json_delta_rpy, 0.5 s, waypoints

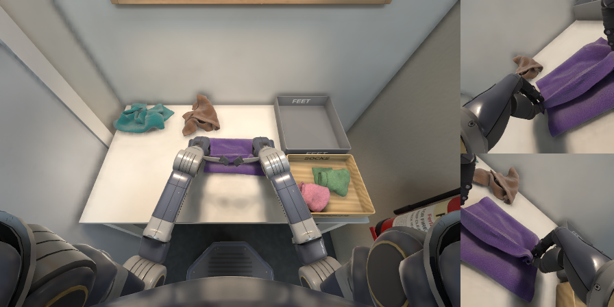R 501 -105 858, 18 1 -98, 98 4 18, 3, tips 15 36 125, 21 54 126, 5 55 125, -13 47 121, -27 49 110. L 504 96 857, 17 -2 -99, -98 5 -17, 0, tips 15 -36 125, 22 -51 126, 4 -51 126, -13 -47 122, -27 -49 110. Base. Head 0 58. Camera 101 0 1507, 53 0 -85, 0 -100 0

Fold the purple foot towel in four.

{"right": {"position": {"x": -5.6, "y": -1.3, "z": 0.3}, "rotation": {"roll": -0.5, "pitch": 2.6, "yaw": 0.0}, "grip": 0.00, "thumb": {"thumb_x": 2.2, "thumb_y": 19.9, "thumb_z": -7.2}, "index": {"index_x": -1.4, "index_y": -13.5, "index_z": -5.2}, "middle": {"middle_x": 0.1, "middle_y": -3.7, "middle_z": -1.8}, "ring": {"ring_x": 0.0, "ring_y": -0.1, "ring_z": 0.0}, "little": {"little_x": -0.1, "little_y": 0.7, "little_z": -0.1}}, "left": {"position": {"x": -5.3, "y": -0.1, "z": -0.1}, "rotation": {"roll": 0.5, "pitch": 2.6, "yaw": -0.5}, "thumb": {"thumb_x": 2.2, "thumb_y": -19.9, "thumb_z": -7.4}, "index": {"index_x": -2.6, "index_y": 13.8, "index_z": -5.9}, "middle": {"middle_x": 0.6, "middle_y": 5.4, "middle_z": -3.4}, "ring": {"ring_x": 0.0, "ring_y": 0.1, "ring_z": 0.0}, "little": {"little_x": -0.4, "little_y": -0.4, "little_z": 0.0}}, "base": {"forward": -0.1, "left": -0.1, "turn_left": 0.0}}
